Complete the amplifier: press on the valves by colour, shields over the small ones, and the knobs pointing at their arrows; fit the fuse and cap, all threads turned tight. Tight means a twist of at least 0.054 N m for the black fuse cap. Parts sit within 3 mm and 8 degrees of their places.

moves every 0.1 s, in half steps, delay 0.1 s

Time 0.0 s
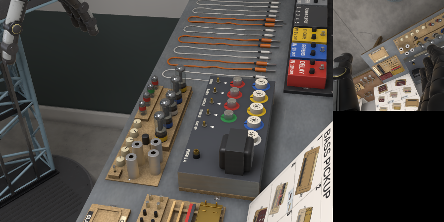C536 R429620485500600500573500568152t500408676i530590678m500590678r470590678e366496564

hold
Ri500503499r500503499
Ri500513494r500513494
Ri500520490r500520490
Ri500528483r500528483
Ri500521485r500521485
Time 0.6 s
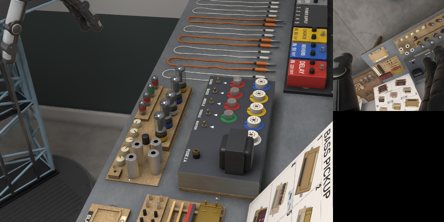C536 R429620485500600500573500568152t500407676i530611668m500590678r470611668e366496564

Ri500511491r500511491
Ri500505496r500505496
Ri500503497r500503497
Ri500507494r500507494
R503506506500498500500t500504500m500497500
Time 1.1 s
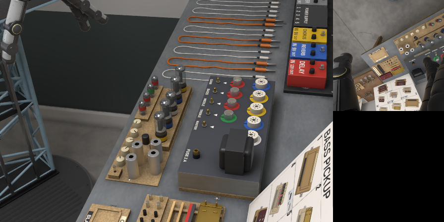C536 R429620485500600500573500568152t500407676i530619662m500590678r470619662e366496564

R509514517500496500500t500507500m500493500
R518530533500490500500t500510500m500490500
R525544552500486500500t500510499m500490499
R531556563500482500500t500510499m500490499
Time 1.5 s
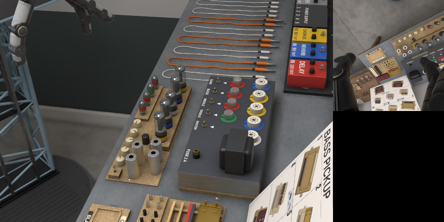C536 R432625490500600500570500571141t500416676i530625657m500581679r470625657e367496564

R534558568500482500500t500508500m500490500
R536560570500480500500t500507500m500490500
R536560570500480500500t500506500m500489500
R537562571501480499500t500507500m500489500
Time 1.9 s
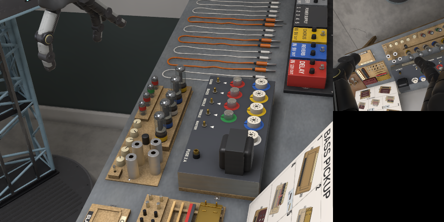C536 R440638505499600500558501581116t500427676i530625657m500566678r470625657e372497564

R536562570501480499500t500507500m500495500
R536562570500480500500t500508500m500496500
R536560573500480500500t500508500
R537562571500480497500t500501500i500499501m500491500r500499501
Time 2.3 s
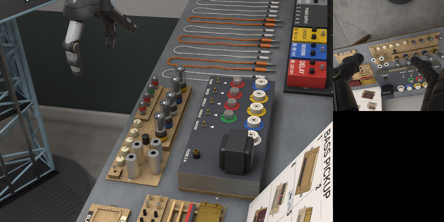C536 R446650518499600500548501588103t500434676i530625657m500560678r470625657e377499562

R536562570500482497500t500512500i500496503m500474498r500496503
R536562570501480499500t500500499i500499500m500501500r500499500
R536560570500480500500t500502499i500501499r500501499
R533556564500482500500t500503500m500510501
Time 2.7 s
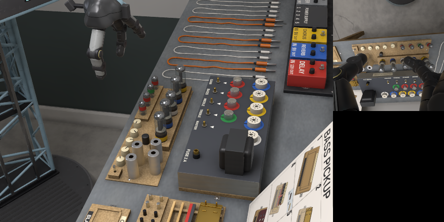C536 R455664534500600500534500594091t500439676i530623658m500553678r470623658e389504560

R528548557500484500500t500501500i500502499m500506500r500502499
R521536542501488499500
R513524527t500499500
R505512513501496499500
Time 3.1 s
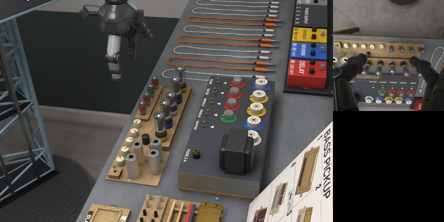C536 R459672543499600500526500597095t500440676i530625657m500558678r470625657e396508560

Rt500499500
R500500500
hold
hold
R503498506500496500500t500504500m500496500
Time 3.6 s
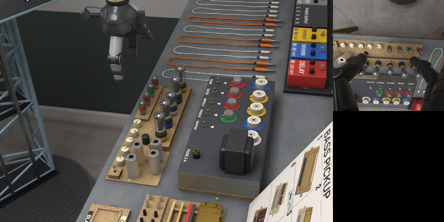C536 R460673544500600500524500597096t500440676i530624658m500559678r470624658e397508559

R507498513500488500500t500507500m500493500
R512502519500480500500t500510500m500490500
R515508522500476500500t500509500m500489500
R515514525500476500500t500508500m500489500
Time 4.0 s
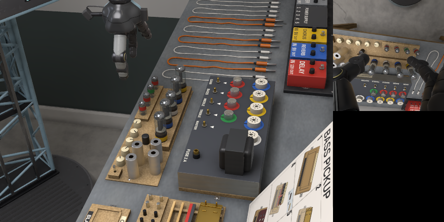C536 R461673547500600500515500599081t500447676i530624658m500551678r470624658e398509559

R513514524500476500500t500508500m500488500
R513516524500476500500t500510500m500488500
R515516522500476500500t500511500m500488500
R515516522500476500500t500512500m500488500
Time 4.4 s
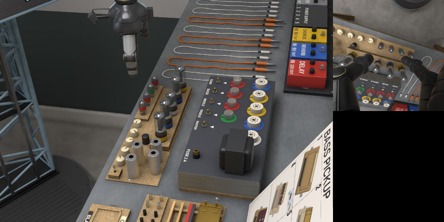C536 R464676551499600500497500600057t500456676i530624658m500537678r470624658e401511559

R515516522499476499500t500512500m500495500
R512518522500478497500t500511500m500495500
R512518522501478499500t500505499i500500499m500492498r500500499
R513518521500478500500t500514496i500498502m500475492r500498502
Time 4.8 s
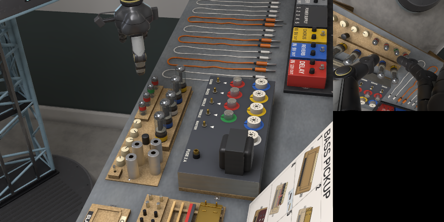C536 R467680556500600500481500598036t500469676i530624658m500528678r470624658e405513558

R513518521500478500500t500502500i500502498m500499500r500502498
R513520521500478500500t500509498i500502498m500492498r500502498
R512522519500480500500t500497502i500504496m500512504r500504496
R510522518500482500500t500497501i500504496r500504496
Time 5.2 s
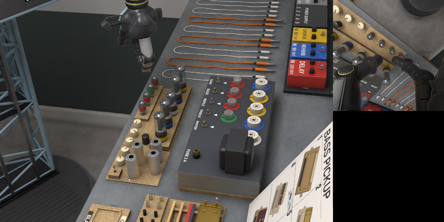C536 R470684560500600500464500593017t500477675i530620661m500517676r470620661e410517557

R509524517500482500500
R509524514500484500500
R506528511500488500500
R505530510501490499500
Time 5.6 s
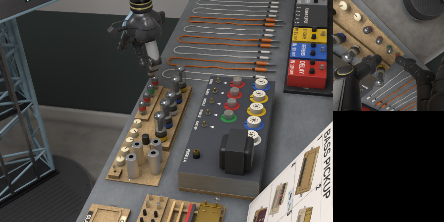C536 R472689563499600500454500589029t500473676i530621661m500525678r470621661e414520557

R504530507
R502526504500496500500
R499524501
R500516500
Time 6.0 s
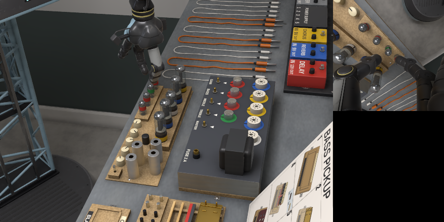C536 R473695565499600500451500587030t500473676i530621661m500525678r470621661e419524556

hold
hold
hold
R500518500
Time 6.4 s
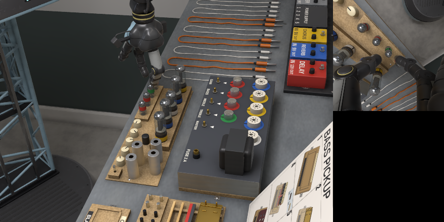C536 R473696564500600500451500587030t500473676i530621661m500525678r470621661e420525556

R501536499e527520509
R500546500e534528510
R500542500t500501500i500504496m500498500r500504496e531526508
R497528500t500505500m500495500e521518504
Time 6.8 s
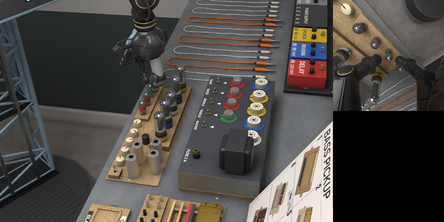C536 R473704565499600500451500587029t500473676i530621661m500525678r470621661e426530557

R500514497t500508500m500491500e511508503
Rt500506500m500495500e503502503
Rt500504500m500495500
Rt500501500i500504496m500497499
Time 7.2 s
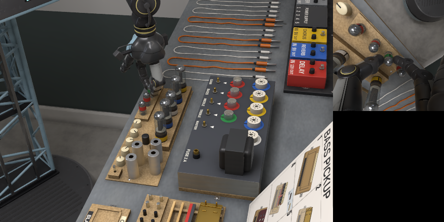C536 R473706564500600500451500587018t500478676i530620661m500520679r470620661e428531557

R499496501t500503499i500502498m500492497r500502498
R499484501t500506497i500498501m500488495r500498502
R500468500t500507497i500495504m500488495r500494504
R501442499i500494504m500488496r500493505
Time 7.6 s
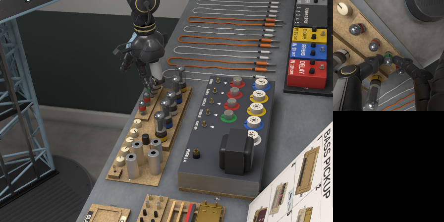C536 R473704564500600500451500587016t500479675i530616665m500518678r470618663e427531558

R504418496t500507498i500496503r500493505
R511404488500504500500i500498501r500492505
R521402481500506500500r500492505
R540414466500510500500i500501499r500493504
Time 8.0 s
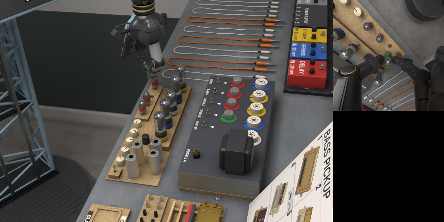C536 R474687563500600499452501588016t500479675i530607671m500518678r470608670e416521557

R557434452501514501500i500502498r500493504
R570462437501518501500
R577488430501522501500r500495503
R580502427500522500500
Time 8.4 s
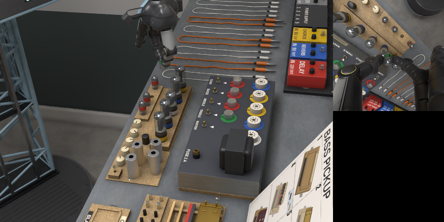C536 R488675551499600500463500593016t500479675i530602674m500518678r470600674e412521552

R580508427499522499500
R579508429499522499500
R580508430499522499500
R580508430499520499500
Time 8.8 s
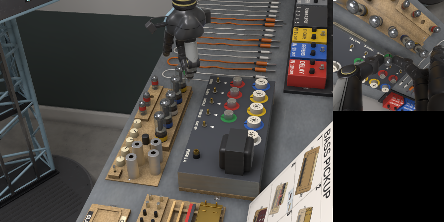C536 R504677536499600500478500598016t500479675i530602674m500518678r470598675e420531546

R580508430499520499500
R577512430499520499500
R575518433499520499500
R558528447499516499500
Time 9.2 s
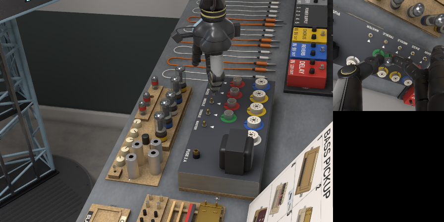C536 R519678524499600500491500600016t500479675i530602674m500518678r470598675e426541542

R539536465499510499500
R518534484
R505524494
R500510500
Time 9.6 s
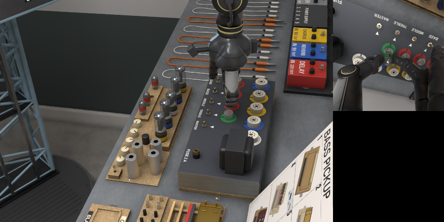C536 R526685517499600500497500600016t500479675i530602674m500518678r470598675e433552539

hold
R500500500500502497500
hold
R500500500500500500500
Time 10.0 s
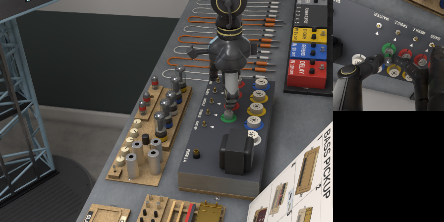C536 R526686517500600500498500600016t500479675i530602674m500518678r470598675e433552539

hold
R499500501
hold
R499502501500504500500
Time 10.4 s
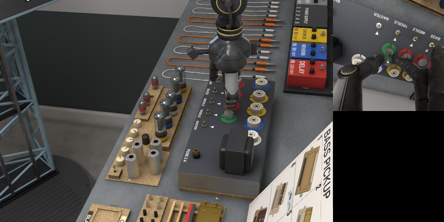C536 R526686518500600500497500600016t500479675i530602674m500518678r470598675e433552539

R497506503500506500500
R499508504500506500500
R499508501
R500508500
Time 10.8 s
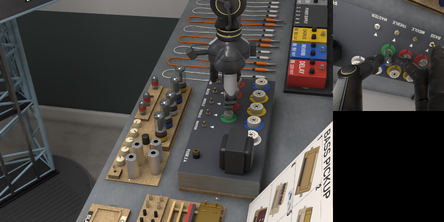C536 R526687518500600500501500600016t500479675i530602674m500518678r470598675e434553540

R500510500
R500510500
R499510501
R500510500
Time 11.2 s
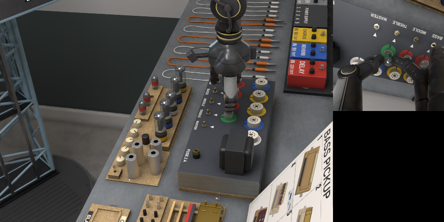C536 R526689518500600500501500600016t500479675i530602674m500518678r470598675e434554539

R500508500
R500506500
hold
hold
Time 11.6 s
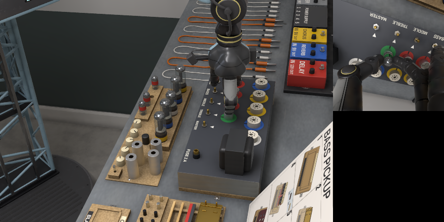C536 R526691518500600500501500600016t500479675i530602674m500518678r470598675e435555539

hold
R499500499t500514495i500508495m500478491r500503498
R499502499t500523490i500509494m500465482
R499510499t500527487i500507495m500460477r500501499
R500516500i500503498m500460477r500498501
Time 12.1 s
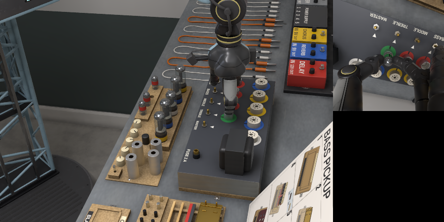C536 R526691518500600500501500600014t500480675i530606672m500517678r470600674e435555539

R499522501r500497501
R499526501m500459477r500496501
R497526500r500497501
hold
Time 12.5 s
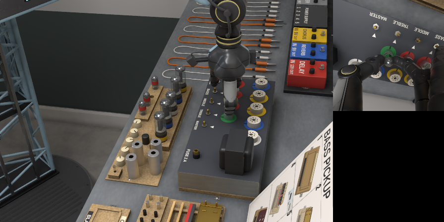C536 R526692518500600500501500600013t500481674i530606672m500517677r470597675e435555539

R497516500
R497506500
R497500500
R497494500
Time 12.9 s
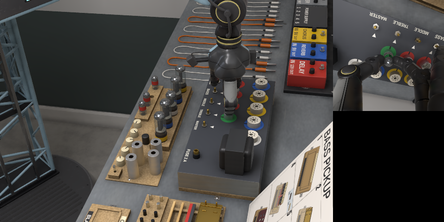C536 R526692518500600500501500600013t500481674i530606672m500517677r470596676e435555539

hold
R497494500
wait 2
R497496500t500514495i500501499m500478491
Rt500501500i500501500m500499500
R497498500t500499500i500501500m500501500
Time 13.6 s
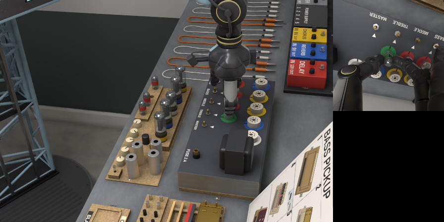C536 R526692518500600500501500600014t500480675i530605672m500518678r470596676e435555539

R497496500
R499482501t500500499m500500499
R499464501t500501499m500498499
R493448504500498500500t500498499m500502499e483462515
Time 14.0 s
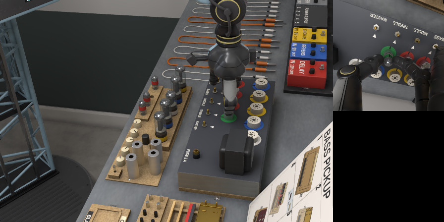C536 R525690518500600500501500600018t500478675i530606672m500520678r470596676e435554539

R478442509500494500500t500495500i500507495m500506500r500510495
R450454521500488500500t500495501r500517491
R419476533500482500500t500496501i500513490r500517490
R402496542500478500500i500511492r500516489
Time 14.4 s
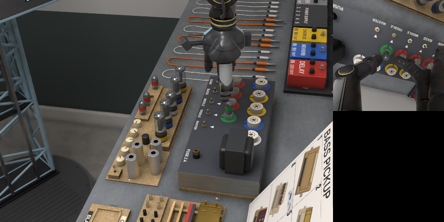C536 R518680521500600500495500600027t500475675i530608670m500524678r470608670e426541542

R398506544501478501500r500513490
R397512545501478501500
R395516544501478501500i500505496r500505495
R394514545501476501500t500499500i500505495
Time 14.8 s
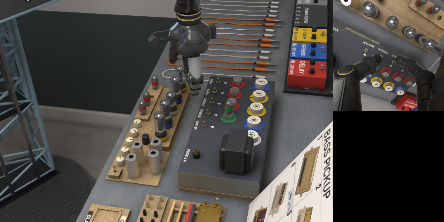C536 R498681530501600499479501598029t500473675i530618663m500525678r470622659e416529543

R397516545501476501500i500505495r500502498
R398522544501478501500i500505496
R404530541501480501500i500503497
R423544532500484503500
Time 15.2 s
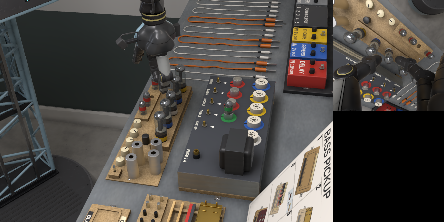C536 R476685539501600500463501593029t500473676i530620661m500525678r470625656e409522545

R450552521500488503500i500505496
R475548512501494501500i500503497
R492530503
R497514500i500505496
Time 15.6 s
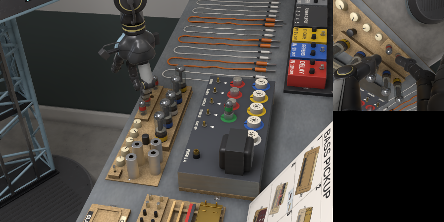C536 R468694543500600500457500590030t500472676i530620662m500525678r470625656e411524545

Ri500503497
hold
Ri500505496
R500500500i500504497
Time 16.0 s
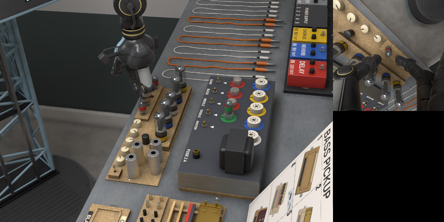C536 R467696543500600500457500590030t500472676i530617663m500525678r470625656e413526545

R500508500
R500518500i500505496
R500530500i500504496
R499538499
